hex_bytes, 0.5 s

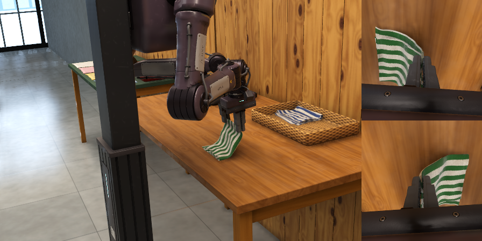R 174 489 1413, 7 99 9, -91 10 -40, 5. L 135 485 1515, 12 99 0, 91 -10 40, 4. Base. Camera 588, -2 30 95, 100 6 0

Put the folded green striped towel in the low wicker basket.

7F966D5FD8AD8047F7F737CD97F5F275D7F5806F50800800800
